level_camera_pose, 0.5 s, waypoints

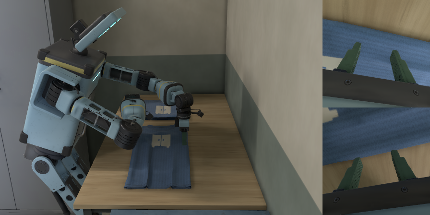R -154 755 1598, 0 100 -1, -3 -1 -100, 55. L 92 759 1594, 0 100 -1, -3 -1 -100, 55. Base. Camera 831, -1 34 94, 100 3 0
R461689650500600499497499400055 L523690648500600499497499400055 B500500500

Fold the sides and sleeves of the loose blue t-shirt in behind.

R461702649499600499496499400055 L525703648
